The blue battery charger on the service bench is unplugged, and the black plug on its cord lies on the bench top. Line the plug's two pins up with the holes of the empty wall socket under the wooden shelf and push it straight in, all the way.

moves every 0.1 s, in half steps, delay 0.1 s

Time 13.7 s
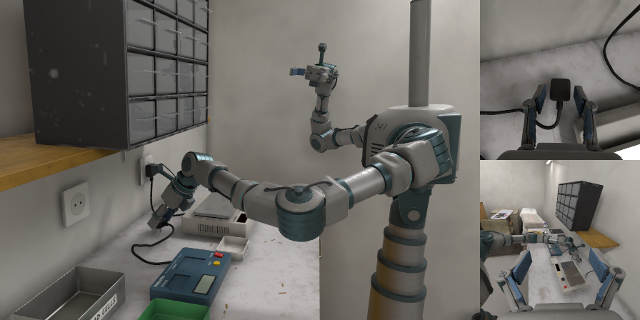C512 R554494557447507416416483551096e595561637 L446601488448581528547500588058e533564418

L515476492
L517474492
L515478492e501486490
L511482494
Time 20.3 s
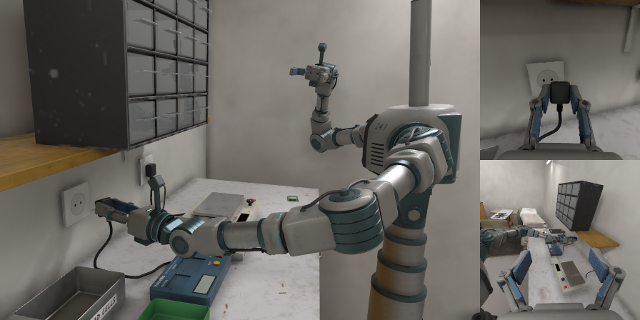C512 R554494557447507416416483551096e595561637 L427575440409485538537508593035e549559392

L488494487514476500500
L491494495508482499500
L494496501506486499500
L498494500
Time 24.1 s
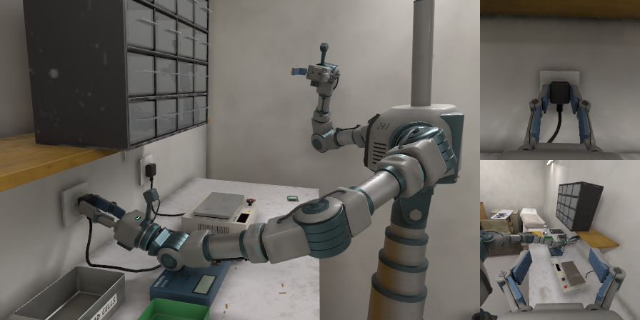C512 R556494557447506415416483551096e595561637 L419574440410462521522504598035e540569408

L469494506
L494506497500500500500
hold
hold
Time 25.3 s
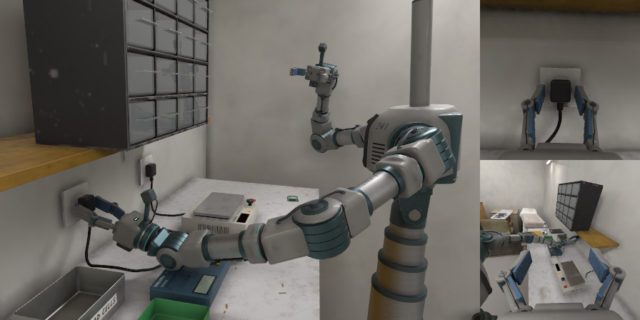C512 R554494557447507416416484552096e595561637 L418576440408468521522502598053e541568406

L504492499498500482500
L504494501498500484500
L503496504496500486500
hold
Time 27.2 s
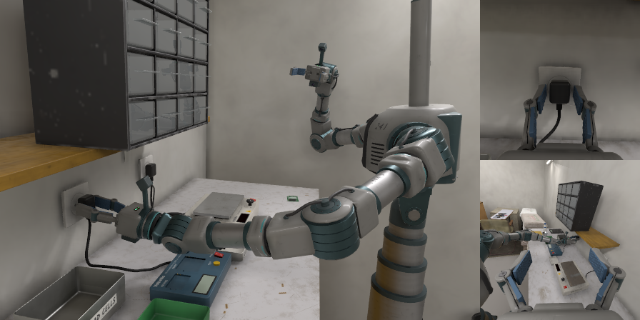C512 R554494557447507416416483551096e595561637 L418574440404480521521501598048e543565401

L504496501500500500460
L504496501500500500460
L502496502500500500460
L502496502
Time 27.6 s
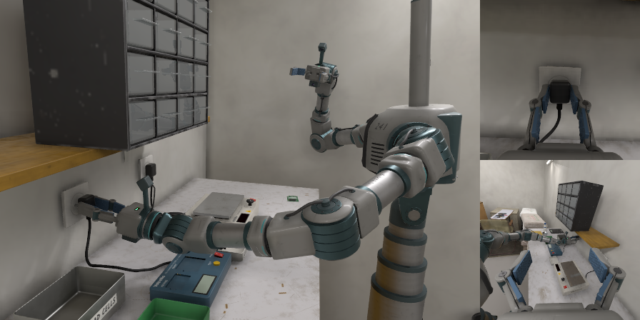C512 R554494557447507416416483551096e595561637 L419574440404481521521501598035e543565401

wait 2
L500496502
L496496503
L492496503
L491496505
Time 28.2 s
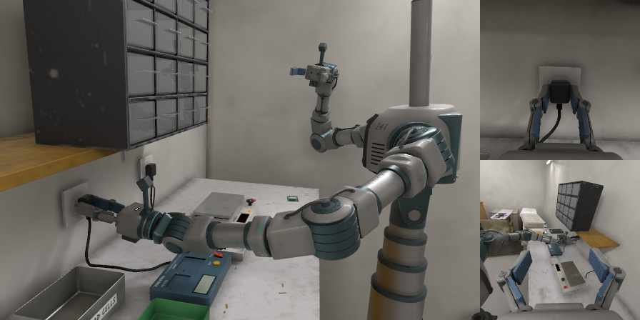C512 R555494557447507416416483551096e595561637 L418574440404480521521501598035e543565402

L489496506
L487496506
L483496506
L481496507
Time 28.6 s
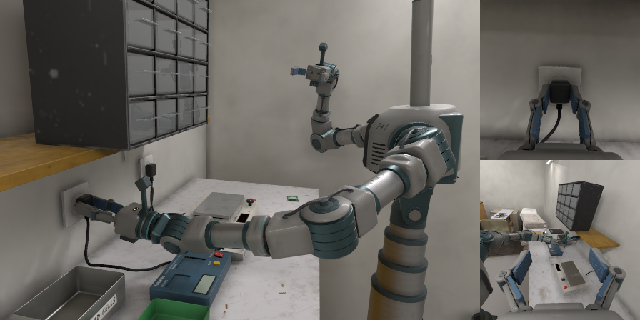C512 R555494557447507416416483551096e595561637 L417574440404480521521502598035e542565403

L479496507
L475496508
L475496508
hold
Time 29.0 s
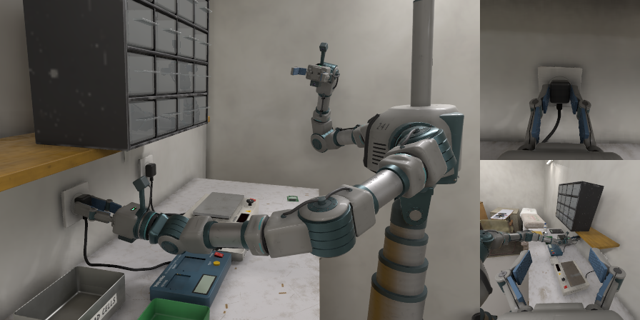C512 R555494557447507416416483551096e595561637 L416574440405480522522502598035e541566405

L483496506500498498500
L487494506
L491494505
L495494505
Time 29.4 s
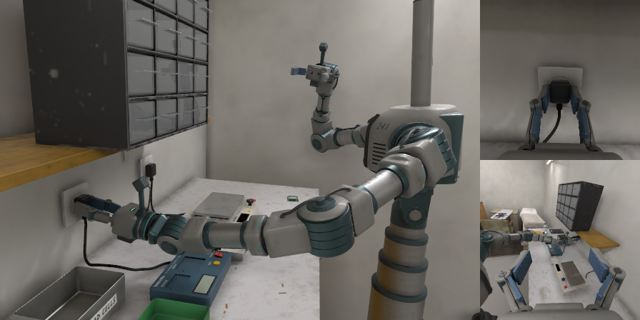C512 R555494557447507416416483551096e595561637 L416574440404480521521502598035e541566404

L499494504
L503494504
L506494503
L510494503
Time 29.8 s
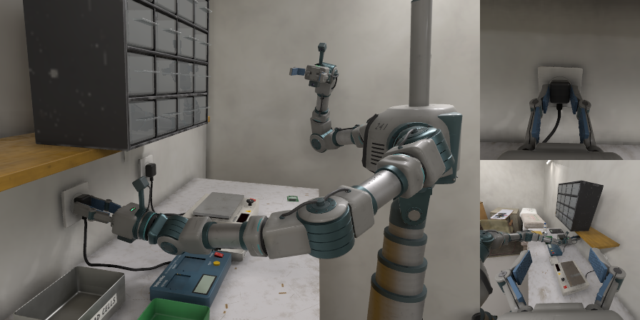C512 R554494557447507416416483552096e595561637 L416574440404480521521501598035e542565403

hold
hold
L508494503500500498513
L506494503500500500537
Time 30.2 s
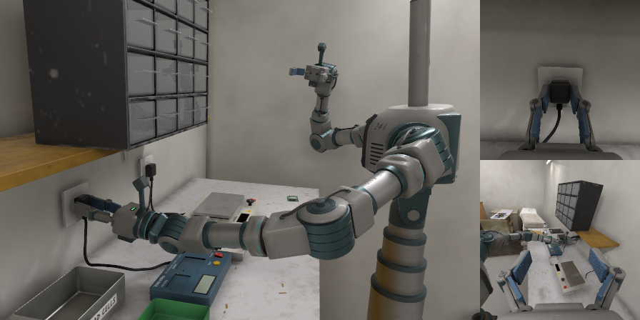C512 R554494557447507416416483552096e595561637 L416574440404480521521501598035e542565403

L506496501500500500500
L506496499500500498540
L512494498500500498534
L522490497
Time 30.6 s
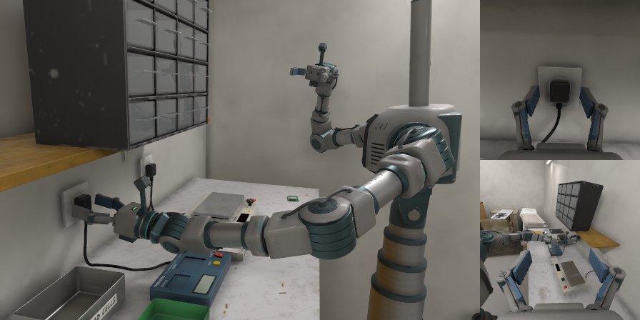C512 R554494557447507416416483551096e595561637 L417574440404481521521501598091e543565402

L536488495500500498500
L549484491499500496500
L563482489497502494500
L571480488497502490500
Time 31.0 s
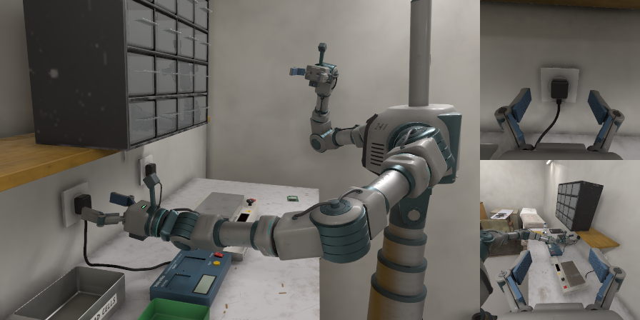C512 R554494557447507415416483551096e595561637 L426572438403484520520501598095e550562392

L573478488496500486500
L569478488496500484500
L557482492496502486500
L544484494496502488500
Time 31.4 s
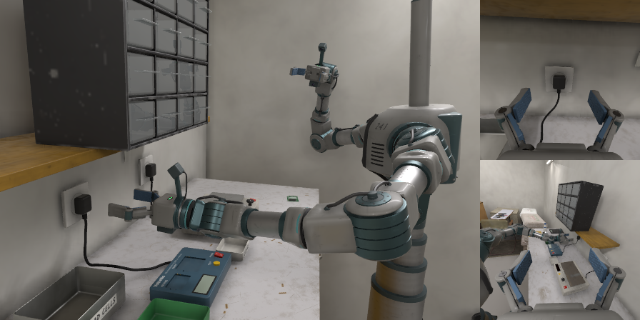C512 R554494557447507415416483551096e595561637 L441569435402494520520501598095e560553381

L524490497
hold
L502498502
hold
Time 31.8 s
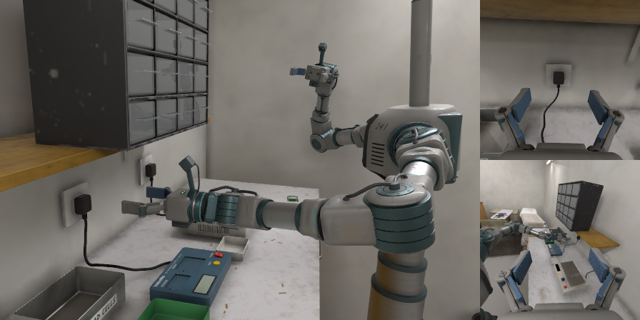C512 R554494557447507416416483551096e595561637 L445568434402499521521502598095e563551379

hold
hold
L502496502
hold
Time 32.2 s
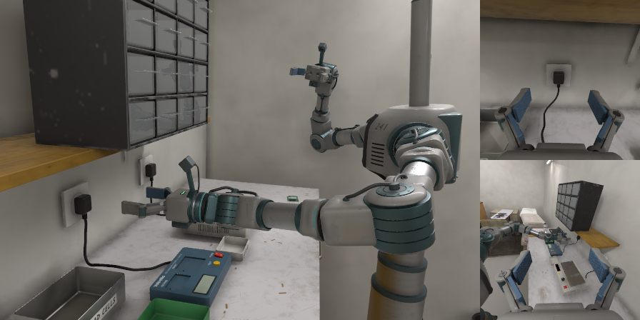C512 R554494557447507416416483551096e595561637 L445568434402499521521502598095e563551379

hold
hold
hold
hold
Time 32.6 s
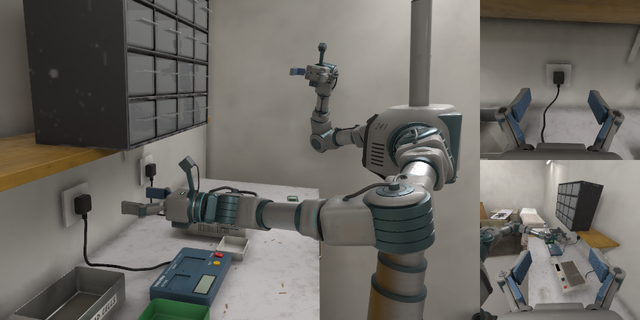C512 R554494557447507416416483551096e595561637 L445568434402499521521502598095e563551379

done
